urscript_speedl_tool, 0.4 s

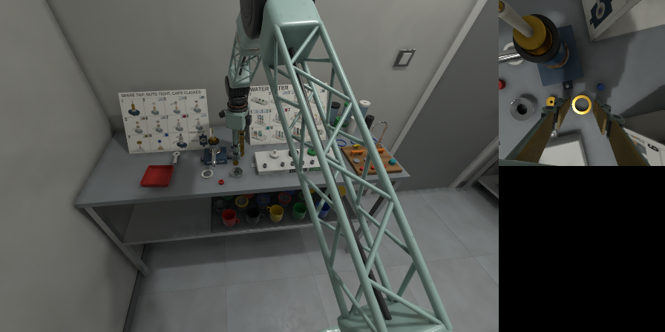R -51 711 859, 0 100 0, 26 0 97, 60. Camera 737, 0 69 72, 100 0 0

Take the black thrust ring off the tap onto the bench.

speedl(in_tool([0.002, 0.000, -0.059, 0.00, 0.00, 0.08]), a=5)
rq_move(157)
